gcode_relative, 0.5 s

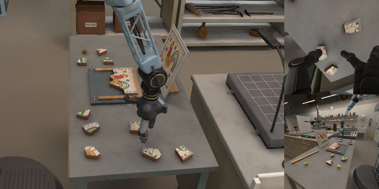R 655 -265 90, 4 7 -100, 53 85 8, 58, tips 0 -42 176, 30 124 158, 0 40 178, -30 125 157. Base. Camera 350 -1277 1013, 21 79 -58, 98 -21 7

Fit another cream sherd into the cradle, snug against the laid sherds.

G91 G1 X8.0 Y-48.7 Z-23.7 A-1.4 B1.2 C2.5 S58.9
